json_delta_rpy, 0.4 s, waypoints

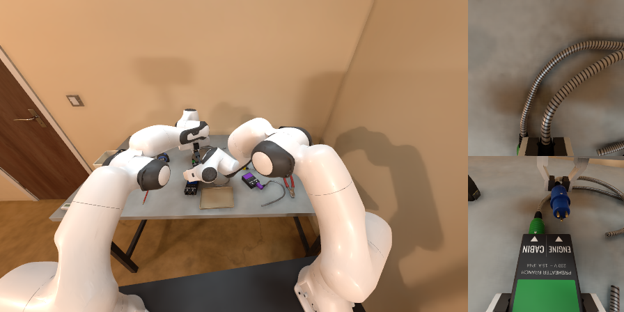R 659 98 873, 78 25 -57, 31 -95 0, 60. L 812 128 906, -3 4 -100, 30 -95 -5, 13. Camera -78 -12 1528, 79 -11 -61, -13 -99 0

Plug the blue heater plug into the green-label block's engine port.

{"right": {"position": {"x": -0.8, "y": 0.9, "z": 0.0}, "rotation": {"roll": 0.0, "pitch": 0.0, "yaw": 0.5}, "grip": 0.62}, "left": {"position": {"x": 0.6, "y": -0.4, "z": -30.2}, "rotation": {"roll": -0.1, "pitch": -0.1, "yaw": 0.0}, "grip": 0.00}}
